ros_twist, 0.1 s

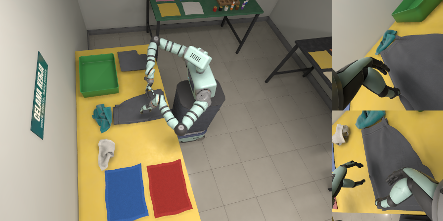R 462 41 142, -26 92 -29, 49 -14 -86, 50, tips 13 8 105, 17 71 105, 3 71 105. L 524 158 101, 0 -1 -100, -100 -4 0, 50, tips 12 -8 104, 17 -71 106, 4 -70 105. Base. Camera 647 948 1532, -17 -47 -87, -98 20 9

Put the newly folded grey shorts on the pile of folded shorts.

right_twist: {linear: {x: 0.055, y: -0.114, z: -0.130}, angular: {x: -1.38, y: -1.41, z: 1.27}}
right_gripper: {position: 0.050}
right_thumb: {thumb_x: 0.000, thumb_y: 0.000, thumb_z: 0.000}
right_index: {index_x: 0.000, index_y: 0.000, index_z: 0.000}
right_middle: {middle_x: 0.000, middle_y: 0.000, middle_z: 0.000}
left_twist: {linear: {x: 0.000, y: 0.003, z: -0.001}, angular: {x: 0.00, y: 0.00, z: 0.00}}
left_gripper: {position: 0.050}
left_thumb: {thumb_x: 0.000, thumb_y: 0.000, thumb_z: 0.000}
left_index: {index_x: 0.000, index_y: 0.000, index_z: 0.000}
left_middle: {middle_x: 0.000, middle_y: 0.000, middle_z: 0.000}
cmd_vel: {linear: {x: 0.000, y: 0.000}, angular: {z: 0.00}}
